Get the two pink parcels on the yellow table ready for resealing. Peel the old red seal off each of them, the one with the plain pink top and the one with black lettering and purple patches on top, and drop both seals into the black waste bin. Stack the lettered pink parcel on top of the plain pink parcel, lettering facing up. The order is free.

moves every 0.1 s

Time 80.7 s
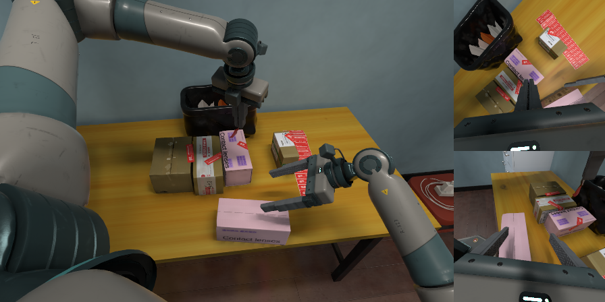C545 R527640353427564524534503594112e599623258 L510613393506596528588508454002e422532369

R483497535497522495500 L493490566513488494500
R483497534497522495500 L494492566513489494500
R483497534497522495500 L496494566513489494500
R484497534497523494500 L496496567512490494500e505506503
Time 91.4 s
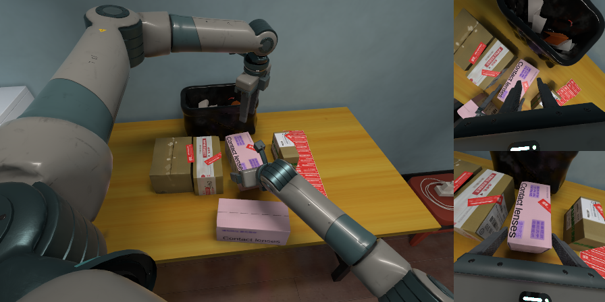C545 R520666388483573567597499526116e581618273 L518627416495600508553496584042e445546376

R498507505 L505513475490489493500
R499504503 L503511483493493495500
L502505490
L501500496499499499500
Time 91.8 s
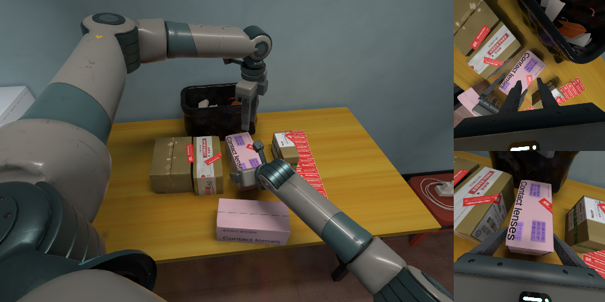C545 R520667390483573566597499526116e579617274 L519631410500600500546500589042e442549375

hold
hold
R501499499500500500460 L500513497500500500486
R500499499500500500460 L500528494
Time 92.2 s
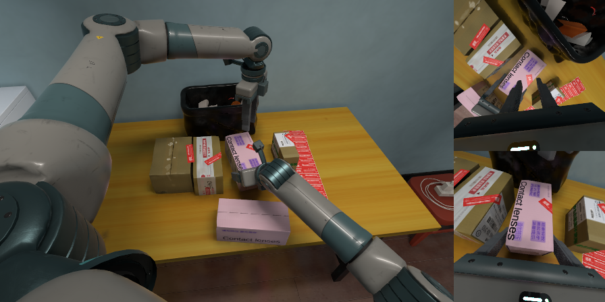C545 R520667390483573566597499526093e579617274 L519633410500600500546500589028e442550375

R500499499500500500460 L500542494e507519501
R500499499501500500490 L500543496e509518501
R500499499500500500490 L500531498501500500500e508514501
R500499499500500500490
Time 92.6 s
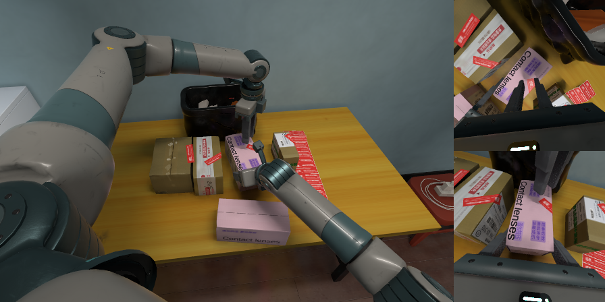C545 R520667390483573566597499526093e579617274 L519646409500600500546500589028e444556375

hold
hold
hold
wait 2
L501509500500501500500
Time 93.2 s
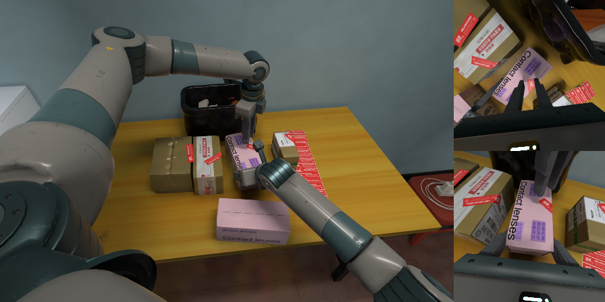C545 R520667390483573566597499526093e579617274 L519646409500600500546500589028e444556376

L502519501
L502522501
L502516501
L501509499
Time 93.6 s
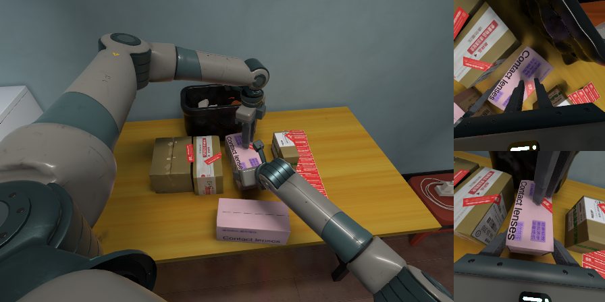C545 R520667390483573566597499526093e579617274 L520653410500600500547500588028e446559375

L500506499
hold
hold
L500501499500500500497
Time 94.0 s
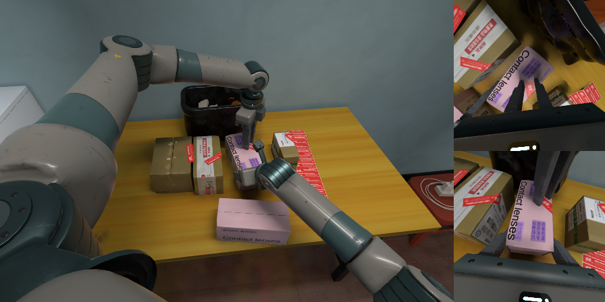C545 R520667390483573566597499526093e579617275 L520654410500600500547500588027e446560376

L500500499
hold
L499499499500500500497
hold
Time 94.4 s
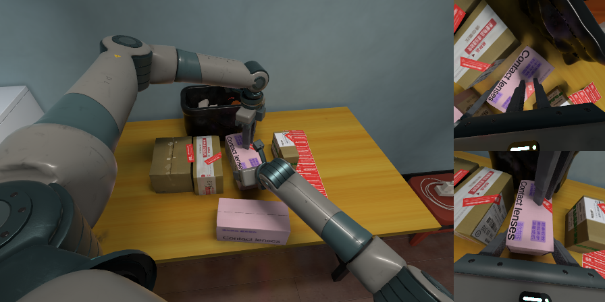C545 R520667390483573566597499525093e579617274 L520654410500600500547500588023e446560376

L500499499500500500497
hold
L500499499500500500497
hold
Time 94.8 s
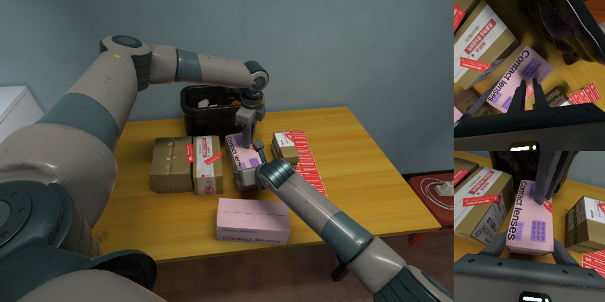C545 R520667390483573566597499526093e579617274 L520654410500600500547500588018e446560376

L499499498500500500497
hold
hold
L500500499500500501497
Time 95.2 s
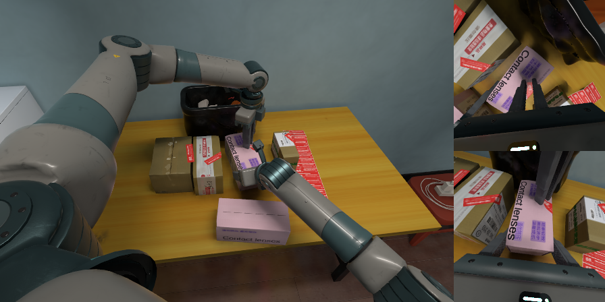C545 R520667390483573566597499526093e579617274 L520654410500600500547500588016e446560376

hold
L500499499500500500497
hold
L500499499500500500497
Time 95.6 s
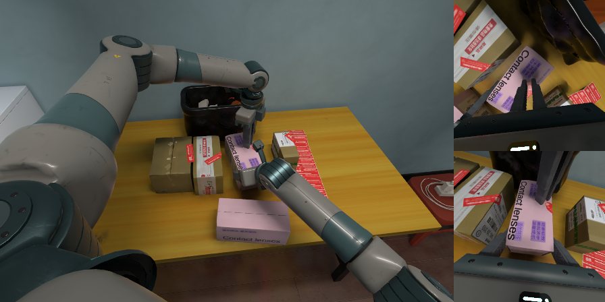C545 R520667390483573566597499526093e579617274 L520654410500600500547500588013e446560376

hold
L500499499500500500497
hold
hold
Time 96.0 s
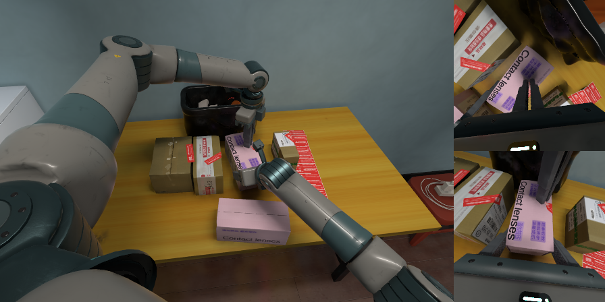C545 R520667390483573566597499526093e579617274 L520654410500600500547500588006e446560376

L500499499501500500497
hold
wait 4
L500497499
L500496498
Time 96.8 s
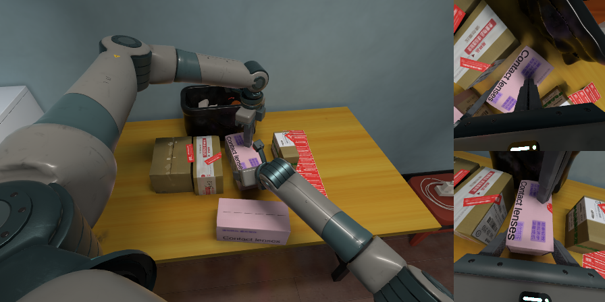C545 R520667390483573566597499526093e579617274 L520654410500600500547500588002e446560375

L502494498
L503492497
L505490496
L506490495
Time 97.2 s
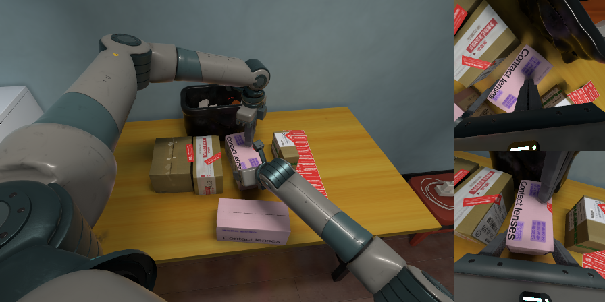C545 R520667390483573566597500526093e579617274 L521652409500600500547499588002e446559376

L507490495
L509492494
L510493494
L511494494
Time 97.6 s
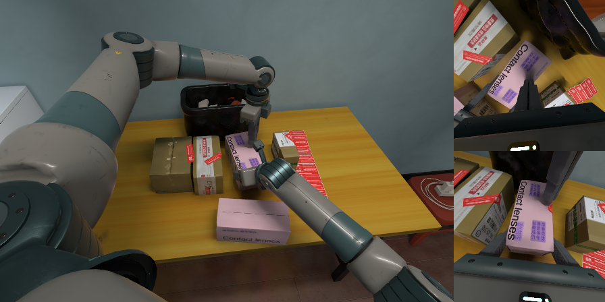C545 R520667390483573566597500526093e579617274 L524649408500600500547499588002e448558376

L511494495
L512494495e513497501
L512494495
L512494494
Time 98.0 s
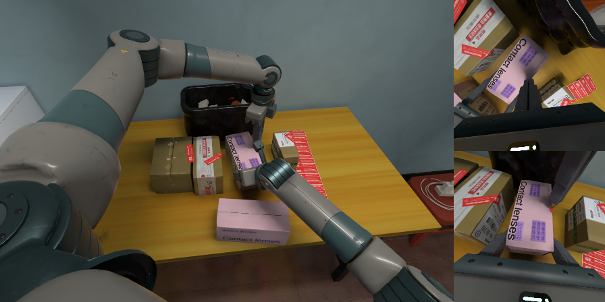C545 R520667390483573566597499525093e579617274 L528648407500600500547500588002e451558376

L512494495
L513495495
R499499498500499500500 L513495496
L513496496500500500500
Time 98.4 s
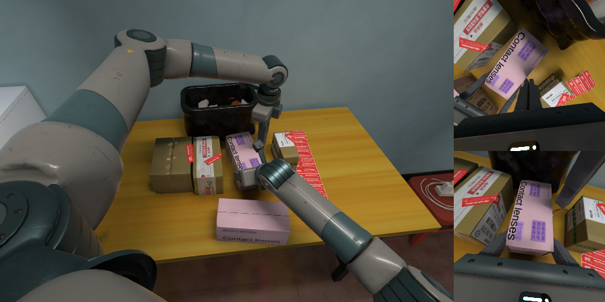C545 R520667390484573566597499525093e579618274 L531648406500600500547500588002e454557376

R499499498 L514496497
L513495497
L513494497
L512491497
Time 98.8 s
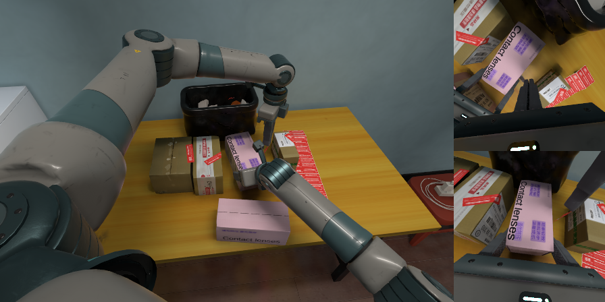C545 R520667390483573566597499526093e579617274 L536647405500600500547500588002e458557376

L511488498
L508483499
L505478499
L501472499e502486501
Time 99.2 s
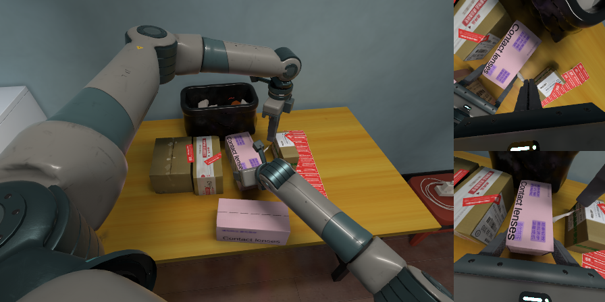C545 R520667390483573566597499526093e579617274 L539641405500600500547500588002e460555376

L498467500
L496464501
L495465501
L497475500
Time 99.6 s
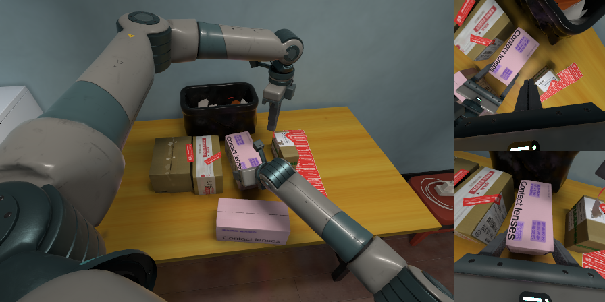C545 R520667390483573566597500526093e579617274 L538631405500600500547500588002e458549376

hold
hold
hold
hold
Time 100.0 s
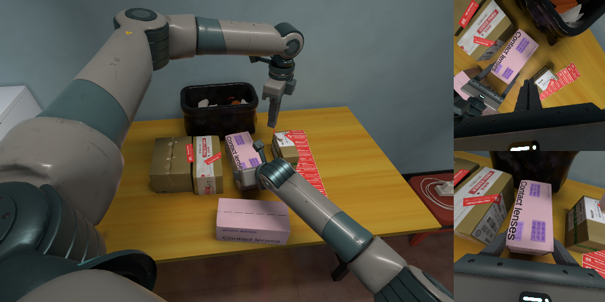C545 R520667390483573566597500526093e579617274 L538627406500600500547500588002e458548376

hold
hold
L500500498
hold
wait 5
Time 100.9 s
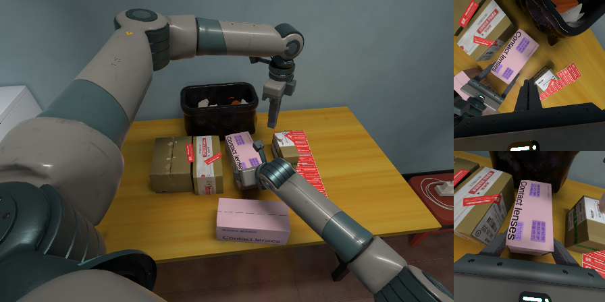C545 R520667390483573566597500526093e579617274 L538628406500600500547500588002e458548376

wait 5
L489485510504506503500
L479471522508512506500
L470459532511516508500e492477499
L462450542514520510500e487472498
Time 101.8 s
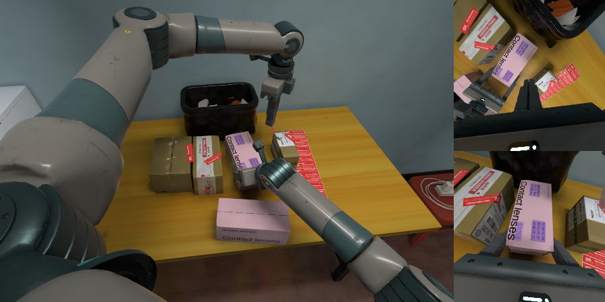C545 R520667390483573566597500526093e579617274 L536627407498600502550499587002e458547376

L451442555518526512500e480466497
L440436568522532515500e473462496
L428434581526538518500
L501498498500500500500
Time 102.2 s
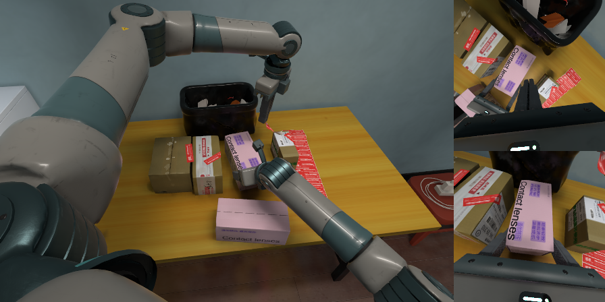C545 R519667389483573566597500526093e578617274 L530626410492599508558498581002e456546376

L498498498500500500500
hold
L505501489
L510508480
L507507483494492496500
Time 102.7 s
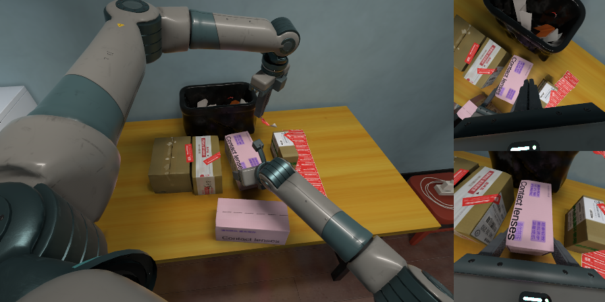C545 R519667389483573566597499526093e578617274 L527624415489598515565496576002e454544375

L500503491498497498500
L491499502502504502500
R499503497 L479494520508515508500
R502501497 L480490524510517508500
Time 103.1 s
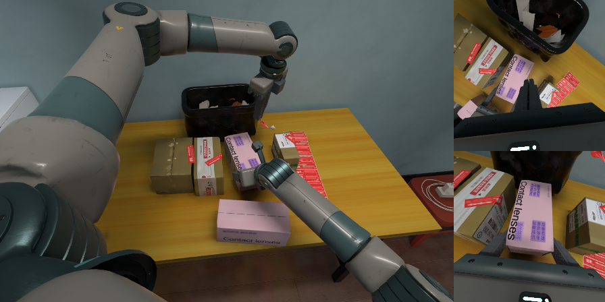C545 R519668390483574565597499526093e578617275 L526625414490598515564495576002e453545376

R503499497 L476486530513521510500
L481485526512517507500e489491498
R503498498 L479485526512517507500
R502498498 L477484527512517507500
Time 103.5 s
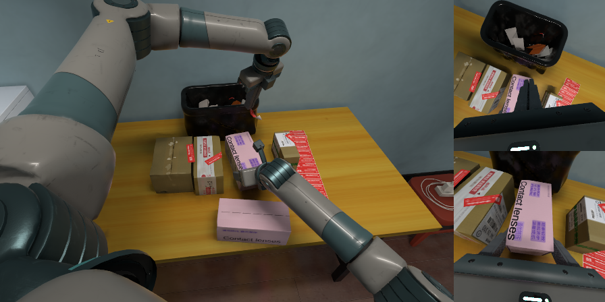C545 R520667390483573566597500526093e579617274 L519620425485593533581492558002e449541375

L474484529511517508500
R500498499 L472484532511517508500
R499498499 L470485534511516507500
L469487535511515506500
